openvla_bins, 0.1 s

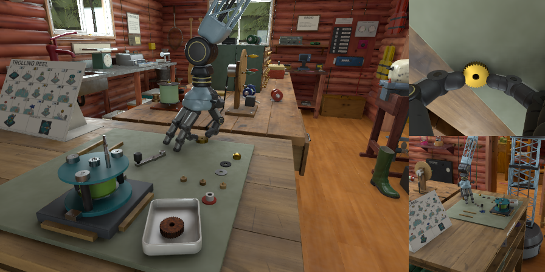R -10 7 824, -1 93 36, -83 19 -52, 29, tips 0 -29 159, 30 108 169, 0 24 160, -30 114 166. Camera 1223, 1 -93 -35

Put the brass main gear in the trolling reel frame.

128 122 126 128 128 128 25 128 129 127 128 128 128 128 127 128 128 125 129
